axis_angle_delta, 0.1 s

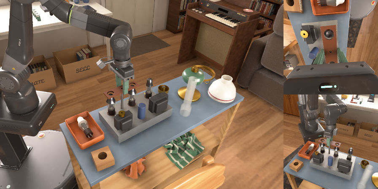R 581 -22 175, 0 0 -100, -70 72 0, 42. Camera 738 -740 747, -8 77 -64, 99 14 5

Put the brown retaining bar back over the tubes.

position: 0.0 0.0 -0.6; rotation: -0.28 -0.95 -0.13 0.1; gripper: 3.6
